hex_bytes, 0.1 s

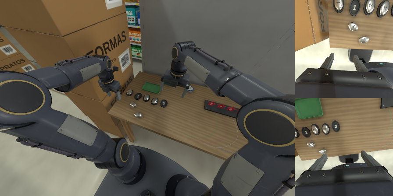R 137 396 375, 0 100 0, 91 0 -42, 110. L -205 459 400, 0 100 -1, 91 0 -41, 62. Camera 1501, 0 77 64, 100 0 0

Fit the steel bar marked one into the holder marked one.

80080080080080080000091C7CC87D8048097EF6E8
